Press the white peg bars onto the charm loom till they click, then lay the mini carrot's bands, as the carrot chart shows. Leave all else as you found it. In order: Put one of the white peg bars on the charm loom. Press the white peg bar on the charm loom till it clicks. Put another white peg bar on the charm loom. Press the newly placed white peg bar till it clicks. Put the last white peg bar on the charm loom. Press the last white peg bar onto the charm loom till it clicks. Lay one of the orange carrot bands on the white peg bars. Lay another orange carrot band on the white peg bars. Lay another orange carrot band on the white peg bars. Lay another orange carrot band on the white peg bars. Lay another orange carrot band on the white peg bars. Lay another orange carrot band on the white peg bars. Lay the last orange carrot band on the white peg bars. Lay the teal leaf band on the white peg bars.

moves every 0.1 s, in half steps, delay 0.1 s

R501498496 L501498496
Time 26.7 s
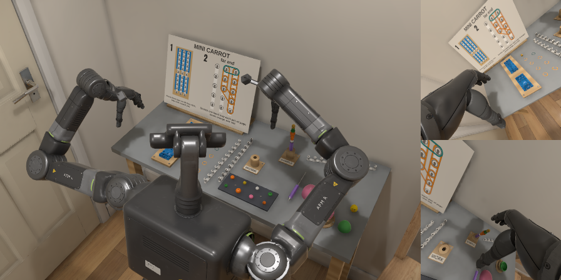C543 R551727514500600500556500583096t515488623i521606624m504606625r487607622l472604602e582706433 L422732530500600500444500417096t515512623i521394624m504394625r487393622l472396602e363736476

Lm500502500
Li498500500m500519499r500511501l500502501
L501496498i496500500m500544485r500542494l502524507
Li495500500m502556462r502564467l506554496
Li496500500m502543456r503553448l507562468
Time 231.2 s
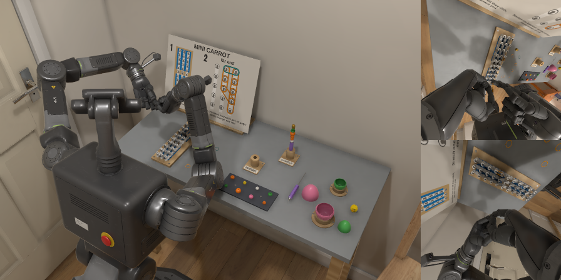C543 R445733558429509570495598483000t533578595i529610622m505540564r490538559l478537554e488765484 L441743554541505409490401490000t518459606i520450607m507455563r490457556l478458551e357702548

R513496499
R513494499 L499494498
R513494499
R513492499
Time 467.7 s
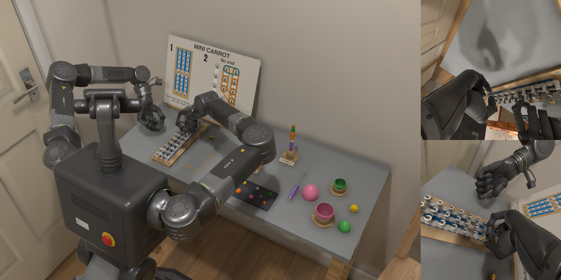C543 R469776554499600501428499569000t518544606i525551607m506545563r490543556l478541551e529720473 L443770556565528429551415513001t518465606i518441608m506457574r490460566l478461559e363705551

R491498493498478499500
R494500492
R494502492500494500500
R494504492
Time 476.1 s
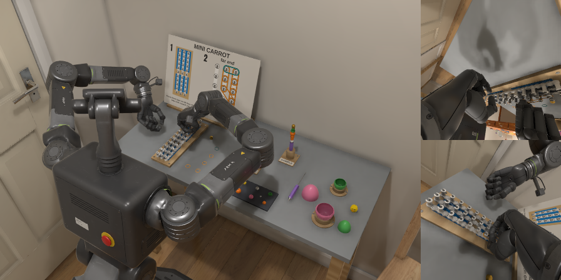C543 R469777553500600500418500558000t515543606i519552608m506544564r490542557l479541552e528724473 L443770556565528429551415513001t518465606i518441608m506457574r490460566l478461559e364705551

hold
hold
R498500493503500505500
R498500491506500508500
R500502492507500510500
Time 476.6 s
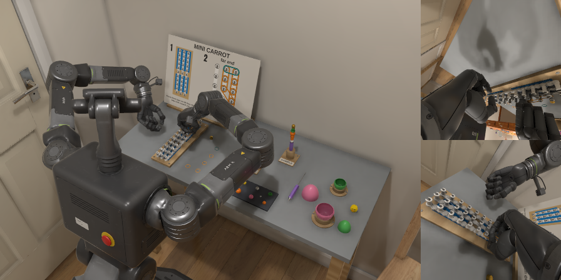C543 R469777553499600501418499558000t515543606i519552608m506544564r490542557l479541552e529724473 L443770556565528429551415513001t518465606i518441608m506457574r490460566l478461559e363705551

R498500491507500510500
R498500491507500512500
R498500491507498512500
hold
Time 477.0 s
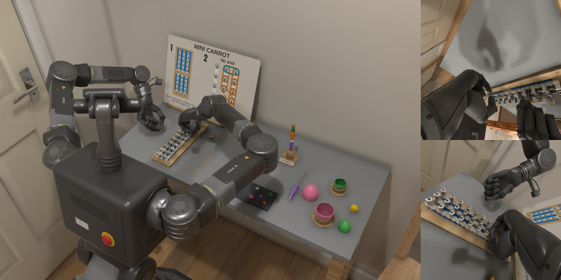C543 R469777553492599506419490558000t515543606i519552608m506544564r490542557l479541552e532728470 L443770556565528429551415513001t518465606i518441608m506457574r490460566l478461559e363705551

hold
R498500493500500500500
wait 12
R496502493
R496504493
hold
R498504493
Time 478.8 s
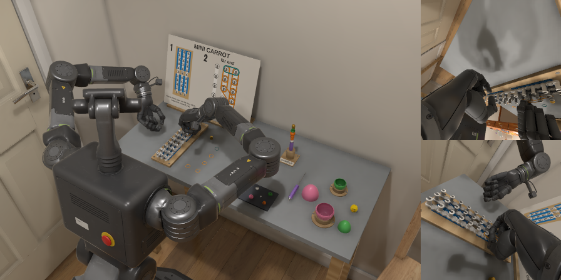C543 R469777553488599509419486557000t515543606i519552608m506544564r490542557l479541552e533730469 L443770556565528429551415513001t518465606i518441608m506457574r490460566l478461559e363705551

R498504491
R498504491499500502500
R501504490e503502497
R501504490501498502500e503502497
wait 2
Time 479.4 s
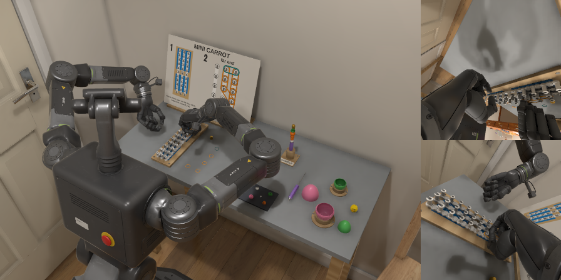C543 R469777552487599509419484557000t515544606i519553608m506544564r490542557l479541552e534729468 L443770556565528429551415513001t518465606i518441608m506457574r490460566l478461559e363705551

hold
R500504492
hold
hold
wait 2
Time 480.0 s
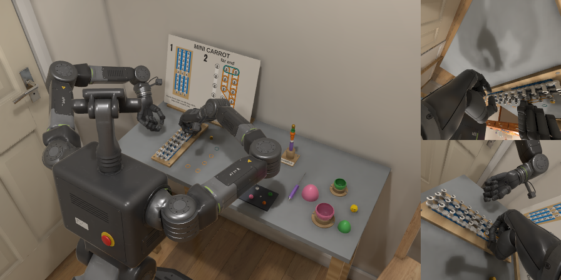C543 R469777552487599510419484557000t515544606i519553608m506544564r490542557l479541552e534730468 L443770556565528429551415513001t518465606i518441608m506457574r490460566l478461559e363705551

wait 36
R501502490
R503502488t503504498i501494497
R506500487500500500500r500501499
R506502487499500502500m500500499l500500499
R504502487501500502500t503504498
R504502487503500505500m500501499
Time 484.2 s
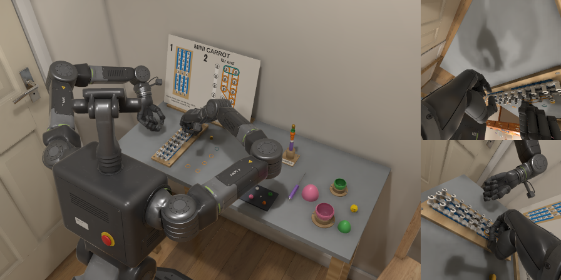C543 R470777552486599510420483557000t515544606i519553608m506544564r490543557l479541552e535730467 L443770556565528429551415513001t518465606i518441608m506457574r490460566l478461559e363705551

R504502487506500508500
R505502489509502513500r499500499
R507502490510504515500
R507500490510504515500
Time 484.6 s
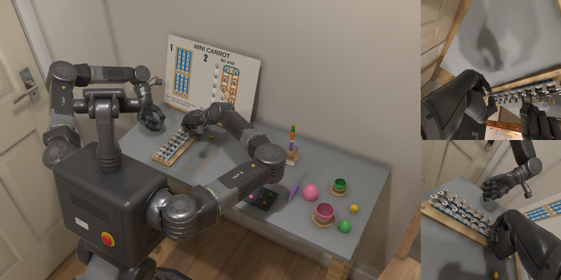C543 R471777551482597514421477557000t515544606i519553609m506545563r490543556l478541551e537733464 L443770556565528429551415513001t518465606i518441608m506457574r490460566l478461559e363705551

hold
hold
hold
hold
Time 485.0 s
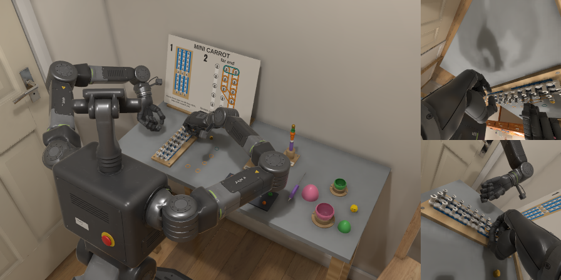C543 R472777551475595519424469557000t515544606i519553609m506545563r490543556l478541551e539737461 L443770556565528429551415513001t518465606i518441608m506457574r490460566l478461559e363705551

hold
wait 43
R502500494501508502500
R504500493503518503500
R506500493503530503500
